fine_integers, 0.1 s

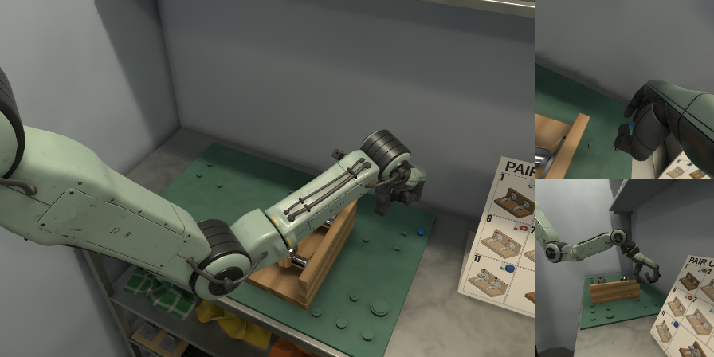R 722 -178 109, -1 1 -100, 100 -4 -2, 6, tips 22 38 129, 24 75 131, 8 52 90, -14 49 80. Base. Camera 7 -443 841, 56 49 -66, 64 -77 -3
72175,-17823,10892,-22522,-21654,64,633,2223,3794,12863,2392,7459,13058,819,5214,8990,-1352,4864,7992,0,0,0

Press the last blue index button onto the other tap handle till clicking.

74798,-21379,8679,-23444,-20831,85,646,2231,3815,12878,2373,7459,13100,818,5221,9009,-1351,4856,8043,-7,0,-2
